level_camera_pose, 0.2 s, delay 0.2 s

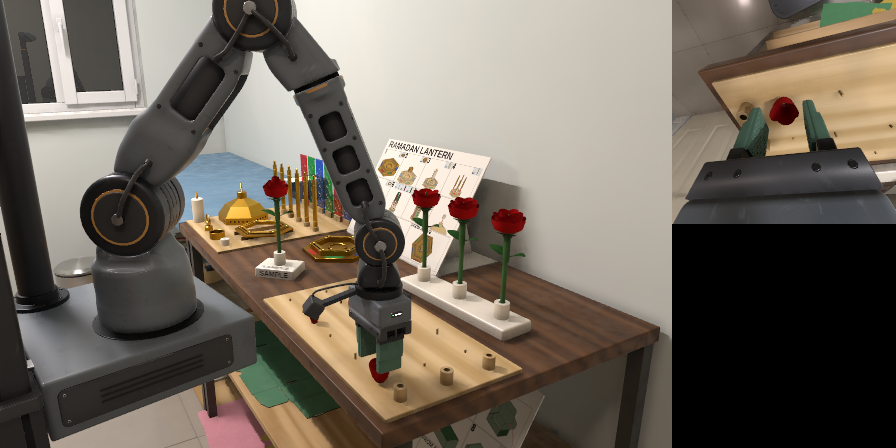R 56 422 736, 0 100 0, -45 0 89, 45. Base. Camera 476, -1 28 96, 100 2 0
R514606434500600500455500589045 B500500500

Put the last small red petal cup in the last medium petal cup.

R514608434500600500455500589030
